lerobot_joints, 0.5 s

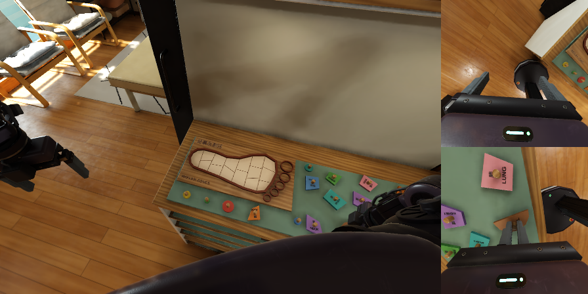R joints 22 114 -89 128 -23 -13 50, 142 -440 33, 0 0 -100, -72 70 0, 10. L joints 136 55 -135 115 -75 20 142, 435 287 256, 0 0 -100, 0 -100 0, 110. Torso joints 799. Base. Camera 123 -22 680, 56 -17 -81, -29 -96 0
{"right_j1.pos": 21.8, "right_j2.pos": 113.9, "right_j3.pos": -88.8, "right_j4.pos": 128.2, "right_j5.pos": -23.5, "right_j6.pos": -13.0, "right_j7.pos": 50.3, "right_grip.pos": 10, "left_j1.pos": 135.5, "left_j2.pos": 54.9, "left_j3.pos": -135.4, "left_j4.pos": 114.5, "left_j5.pos": -74.5, "left_j6.pos": 19.6, "left_j7.pos": 142.3, "left_grip.pos": 100, "t1.pos": 798.6, "forward.pos": 0.0, "left.pos": 0.0, "turn_left.pos": 0.0}

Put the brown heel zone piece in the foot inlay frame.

{"right_j1.pos": 25.3, "right_j2.pos": 113.1, "right_j3.pos": -75.0, "right_j4.pos": 136.3, "right_j5.pos": -40.5, "right_j6.pos": -14.8, "right_j7.pos": 64.0, "right_grip.pos": 0, "left_j1.pos": 135.4, "left_j2.pos": 54.7, "left_j3.pos": -135.3, "left_j4.pos": 114.4, "left_j5.pos": -74.5, "left_j6.pos": 19.7, "left_j7.pos": 142.3, "left_grip.pos": 100, "t1.pos": 798.5, "forward.pos": -0.2, "left.pos": 0.1, "turn_left.pos": 0.0}
